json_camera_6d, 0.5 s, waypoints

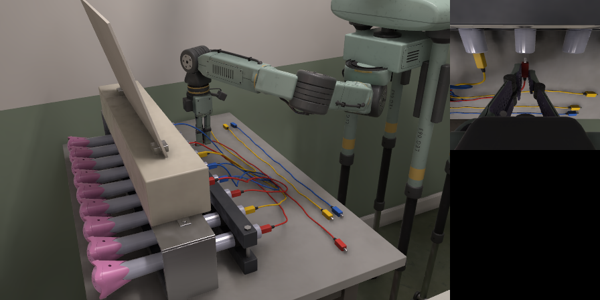R -71 -36 1275, 4 89 45, -39 -40 83, 12. Base. Camera 600, -4 -89 -45
{"arm": {"position": [-0.071, -0.036, 1.275], "rotation": [-0.922, 0.208, -0.328, -0.386, -0.403, 0.830], "gripper": 0.012}, "base": [0.000, 0.000, 0.000]}

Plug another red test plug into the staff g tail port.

{"arm": {"position": [-0.081, -0.034, 1.272], "rotation": [-0.911, 0.214, -0.352, -0.410, -0.391, 0.824], "gripper": 0.000}, "base": [-0.001, 0.000, 0.000]}
